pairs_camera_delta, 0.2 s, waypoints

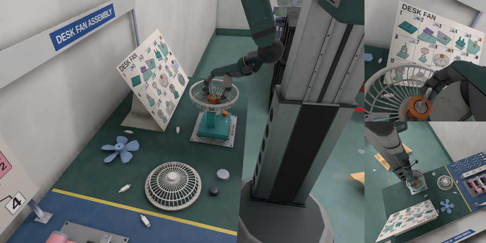R 112 -92 829, -30 85 43, -71 -50 49, 47, tips 15 15 124, 21 78 126, 4 78 125. Base. Camera 608, -4 -78 -63

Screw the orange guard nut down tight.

position x=+0 y=+1 z=-3 rotation rx=+22.3 ry=-15.3 rz=-33.8 grip=+1 thumb thumb_x=+0 thumb_y=+0 thumb_z=+0 index index_x=+0 index_y=+0 index_z=+0 middle middle_x=+0 middle_y=-1 middle_z=+0
